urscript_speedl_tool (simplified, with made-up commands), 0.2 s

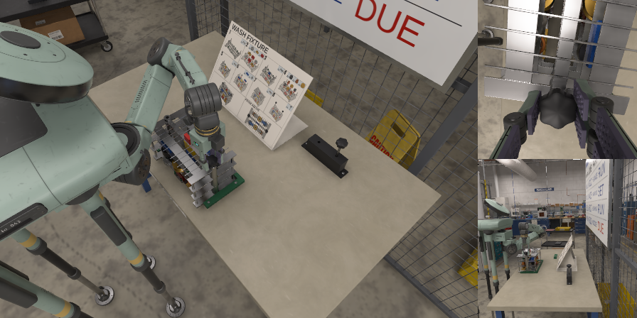R -83 777 552, -1 100 1, 67 0 74, 34. Base. Camera 958, 0 81 58, 100 0 0

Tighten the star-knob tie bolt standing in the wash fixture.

speedl(in_tool([0.002, 0.004, 0.000, -0.01, 0.01, 2.19]), a=5)
rq_move(202)
set_base([0.000, 0.000, 0.00])
